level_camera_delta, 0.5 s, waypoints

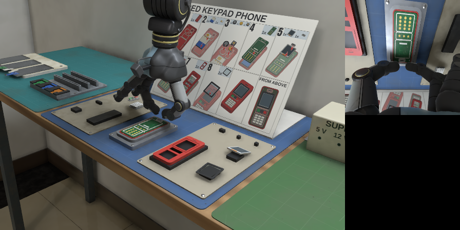R -20 364 808, -4 100 4, -75 -6 66, 13, tips 0 -19 158, 30 124 157, 0 17 160, -30 124 158. Camera 398, 1 41 91, 100 -3 0

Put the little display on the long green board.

R500490500500500500501t500500500i500500500m500500500r500501499
